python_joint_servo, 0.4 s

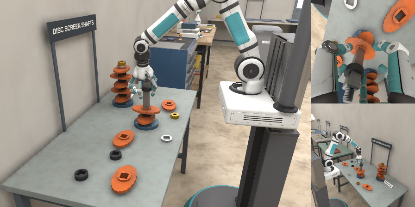R joints 3 21 111 -13 50 33, 544 -65 219, -2 -17 -98, 89 -44 6, 88, tips 0 -52 146, 49 -16 146, 30 42 147, -30 44 146, -50 -17 147. Torso joints 687. Base. Camera 332 1154 703, 11 -91 -41, -99 -13 2
arm.servo_j([0.045, 0.369, 1.938, -0.231, 0.864, 0.574])
arm.gripper.move(0.088)
arm.move_thumb(0.000, -0.052, 0.146)
arm.move_index(0.049, -0.016, 0.146)
arm.move_middle(0.030, 0.042, 0.147)
arm.move_ring(-0.030, 0.044, 0.146)
arm.move_little(-0.050, -0.017, 0.147)
torso.move(0.687)
base.move(0.000, 0.000, 0.000)

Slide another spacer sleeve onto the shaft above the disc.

arm.servo_j([-0.018, 0.521, 1.939, -0.436, 0.782, 0.819])
arm.gripper.move(0.073)
arm.move_middle(0.031, 0.042, 0.147)
arm.move_ring(-0.033, 0.025, 0.144)
arm.move_little(-0.043, -0.001, 0.145)
